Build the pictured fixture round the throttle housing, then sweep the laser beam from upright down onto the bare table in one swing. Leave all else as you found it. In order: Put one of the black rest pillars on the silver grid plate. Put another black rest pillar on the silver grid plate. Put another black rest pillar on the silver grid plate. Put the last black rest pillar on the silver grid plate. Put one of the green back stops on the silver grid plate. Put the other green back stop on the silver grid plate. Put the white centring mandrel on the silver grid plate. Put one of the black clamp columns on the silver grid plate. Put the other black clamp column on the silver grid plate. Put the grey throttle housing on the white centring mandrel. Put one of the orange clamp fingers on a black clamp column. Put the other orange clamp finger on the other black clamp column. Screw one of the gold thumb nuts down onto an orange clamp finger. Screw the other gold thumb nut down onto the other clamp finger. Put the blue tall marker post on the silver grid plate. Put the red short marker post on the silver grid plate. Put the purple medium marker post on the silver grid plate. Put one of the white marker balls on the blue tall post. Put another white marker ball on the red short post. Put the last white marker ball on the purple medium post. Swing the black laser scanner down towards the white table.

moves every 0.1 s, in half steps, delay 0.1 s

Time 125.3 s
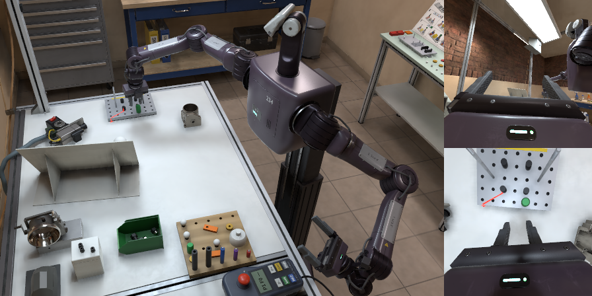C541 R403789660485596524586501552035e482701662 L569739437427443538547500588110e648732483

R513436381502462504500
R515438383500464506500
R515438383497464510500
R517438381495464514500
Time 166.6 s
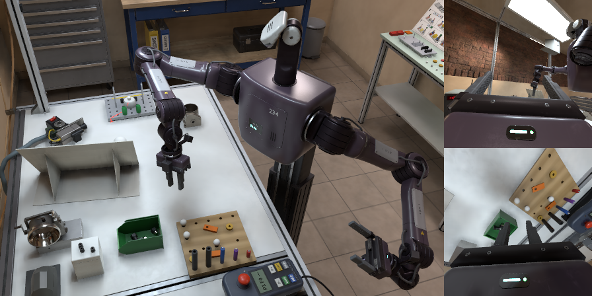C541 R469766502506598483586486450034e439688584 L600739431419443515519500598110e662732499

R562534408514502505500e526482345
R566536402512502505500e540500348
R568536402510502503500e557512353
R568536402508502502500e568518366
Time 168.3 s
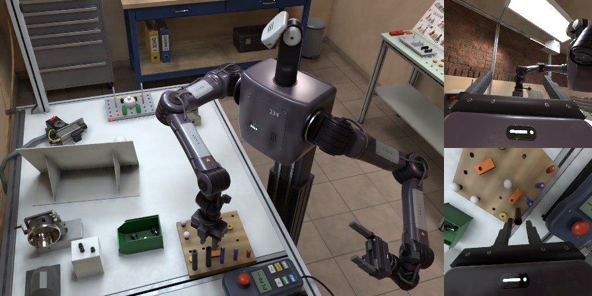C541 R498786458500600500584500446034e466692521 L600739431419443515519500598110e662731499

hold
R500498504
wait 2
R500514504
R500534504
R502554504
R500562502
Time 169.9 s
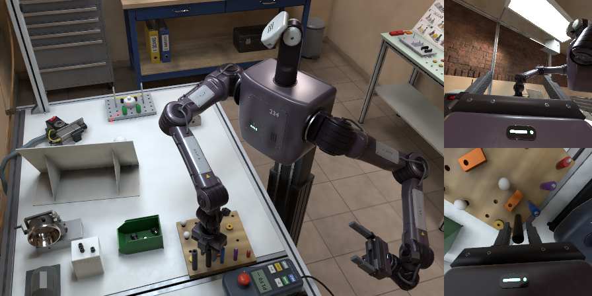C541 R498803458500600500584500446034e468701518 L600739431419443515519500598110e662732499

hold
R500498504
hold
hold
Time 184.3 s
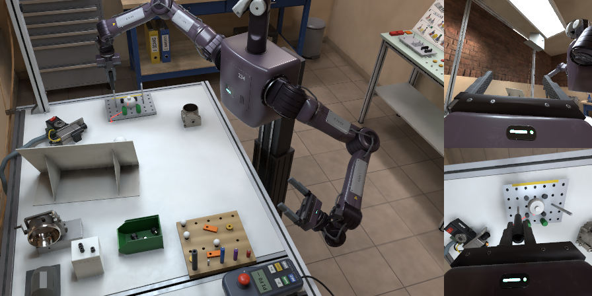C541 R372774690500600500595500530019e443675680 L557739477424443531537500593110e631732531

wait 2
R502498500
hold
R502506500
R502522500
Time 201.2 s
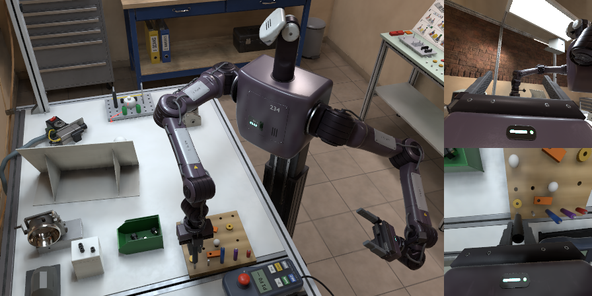C541 R487791456500600499595501531019e464696522 L610739444418443507508500600110e665732519

R528446598496484496500e448440559
R530452600496484496500
R525466578498486496500
R517478549500490498500
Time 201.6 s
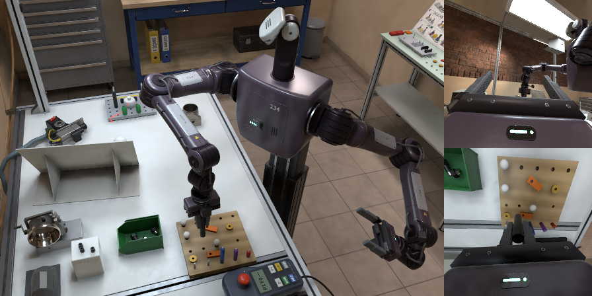C541 R493779478503600496590500543019e450685537 L610739445418443507508500600110e665731518

R508490525
hold
hold
hold
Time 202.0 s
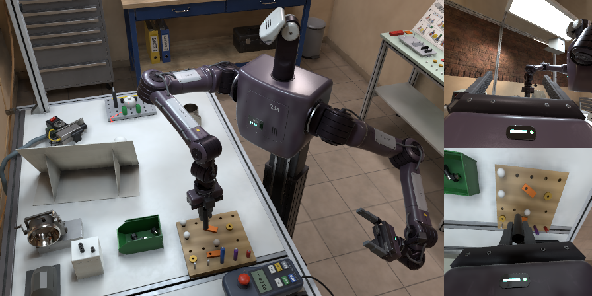C541 R494778480503600497590499544019e450684538 L610739444418443507508500600110e665732518

R500498506
R500498504498500500500
B499498498
B497493492
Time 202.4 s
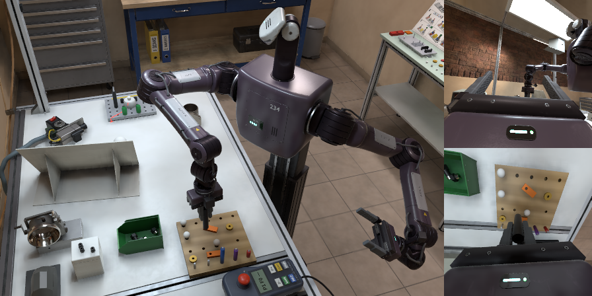C541 R494778480503600496590499544019e449684538 L610739444418443507508500600110e665732518

B493485484
B489477475
B486469467
B483462460
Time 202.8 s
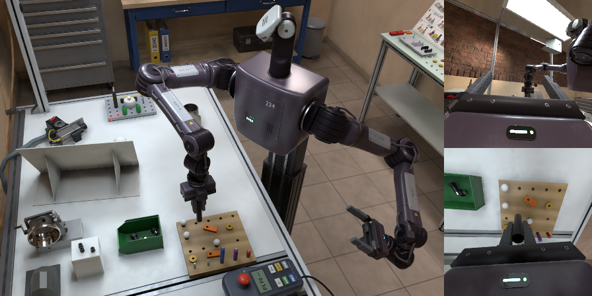C541 R486778491502600496592499539019e445684550 L600739448419443511514500599110e660731520

B479456453
B476451447
R504498504 B474447442
B472443438
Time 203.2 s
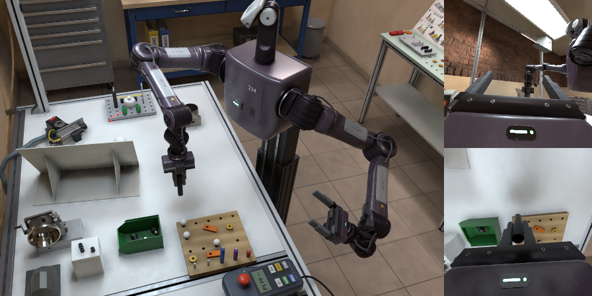C541 R464778529502600495597499523019e434684597 L569739468422443525531500595110e640731528

B470441435
B469439433
B469439433
B469439433
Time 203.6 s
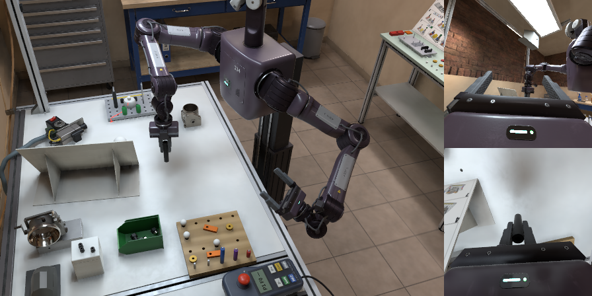C541 R448778578501600495600499502019e432684650 L538739496428443541550500587110e619731540

B470440435
B471442437
B473446441
B475450445
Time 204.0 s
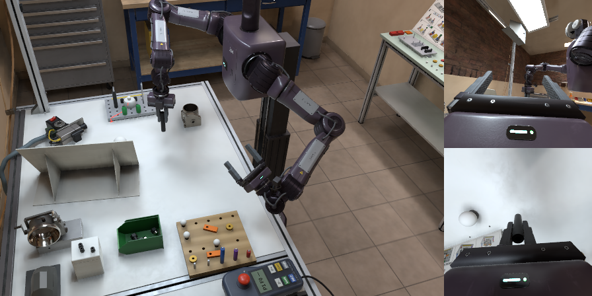C541 R443778621500600495599499485019e437684688 L517739525437443552564500577110e606731552

B478455451
B481461458
B485468466
B489475473
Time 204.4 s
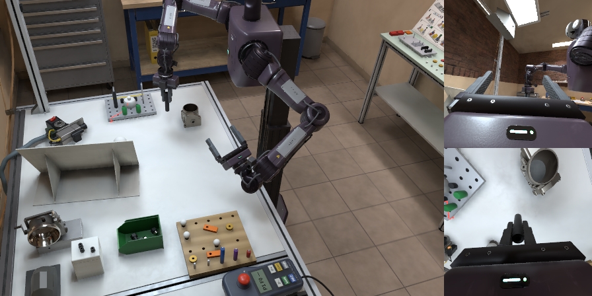C541 R444778657499600495596499471019e449684726 L504739551445443561574500567110e595732566

B492483481
B496491489
hold
hold
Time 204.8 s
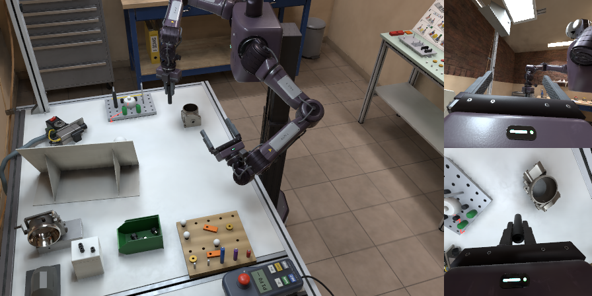C541 R445778669499600495594499467019e455684741 L500739560448443564577500563110e591732572

hold
hold
hold
hold
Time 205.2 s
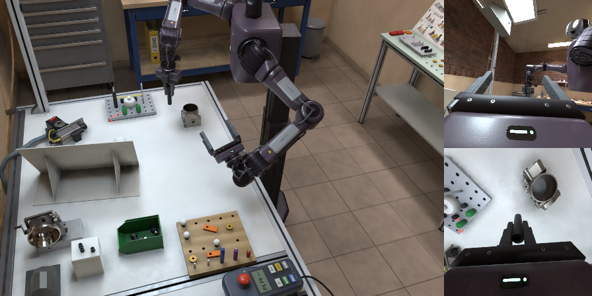C541 R445778668499600495594499467019e455684741 L500739559448443563577500563110e591732572

hold
hold
hold
hold
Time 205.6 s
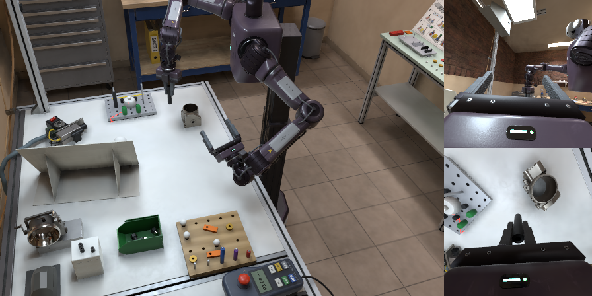C541 R445778668499600495594499467019e455684741 L500739560448443563577500563110e591732572

R489494513498494502500
R472488528498486504500
R449480547498476506500
R430474560496466508500
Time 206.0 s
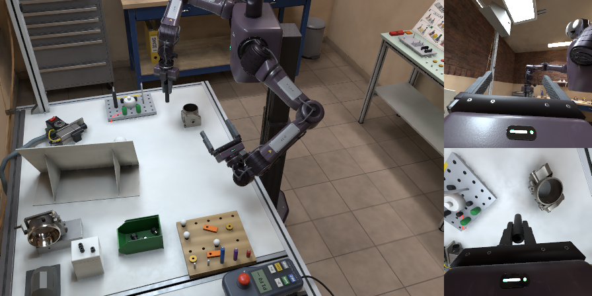C541 R440776671498600494597501474019e456683743 L500739560448443564577500563110e591732572

R416470569495460510500
R409470574495458514500e523478548
R409468576497458516500e523480544
R411468573499460518500e522484537
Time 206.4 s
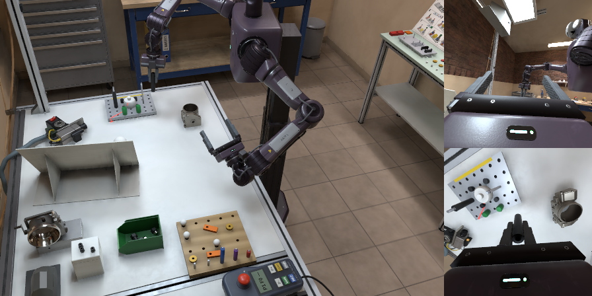C541 R421770686492599489600508504019e460679755 L499739560448443564577500563110e591732572

R424476565501464512500e513486517
R440486554506472504500
R468500534512484495500
R493512516519494485500
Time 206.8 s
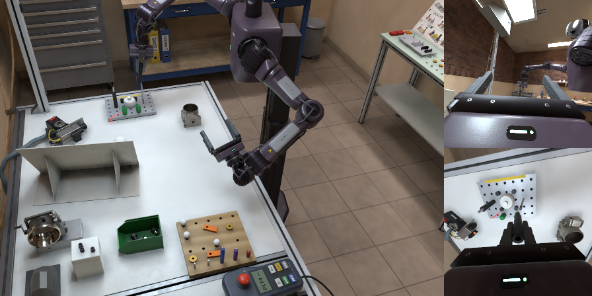C541 R405766699489599489595514528019e463676760 L500739560448443564577500563110e591732572

R504514506517498483500
R506508502513500489500
R506502504506500494500
hold
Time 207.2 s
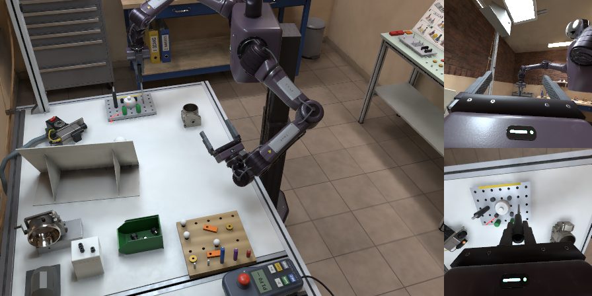C541 R405769700500600500595500530019e459676748 L499739559448443563577500563110e591732572

hold
hold
hold
hold
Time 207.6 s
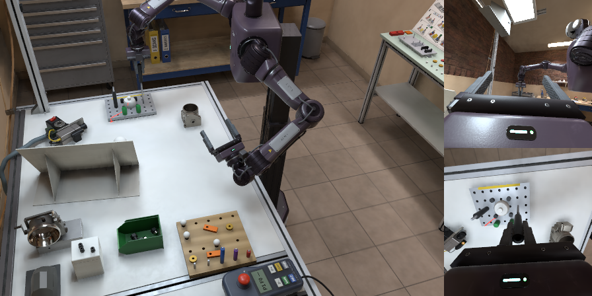C541 R406769701500600500595500530019e459676748 L500739560448443564577500563110e591732572

hold
hold
hold
hold
hold
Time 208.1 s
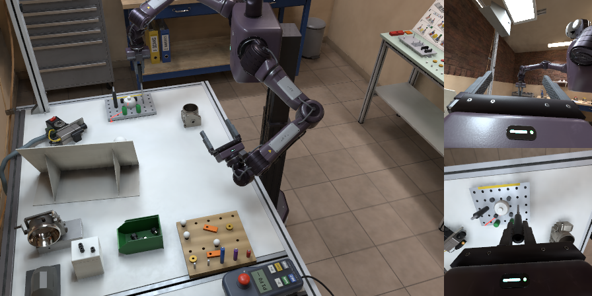C541 R406769700500600500595500530019e459676748 L500739560448443564577500563110e591732572

R502500502
R502502504
R504504506
R504506504
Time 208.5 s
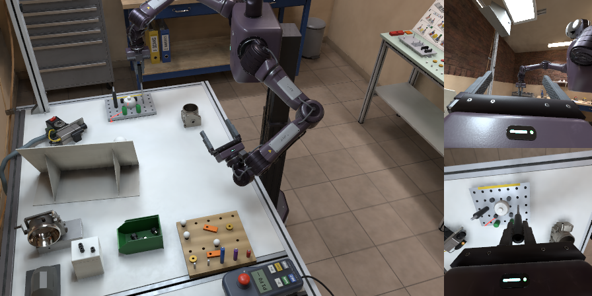C541 R405769701500600500595500530019e459676748 L500739559448443563577500563110e591732572

R502508502
R502510502
R502510502
R502510502
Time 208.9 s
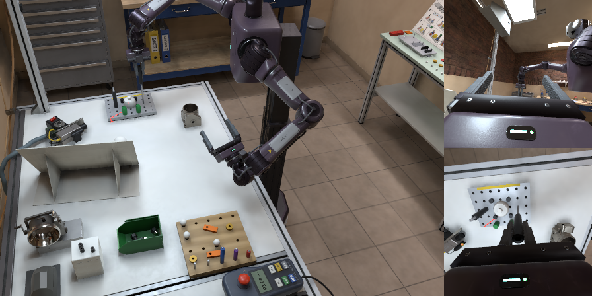C541 R406772701500600500595500530019e459677748 L500739560448443564577500563110e591732572

R502508502
R504508502
R504508502
R502508504
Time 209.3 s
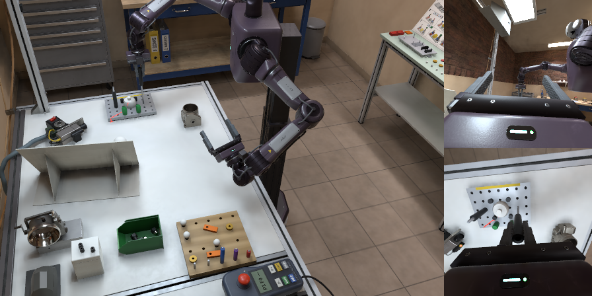C541 R406774701500600500595500530019e458679748 L500739560448443564577500563110e591732572

R502506504
hold
hold
hold
R502514502
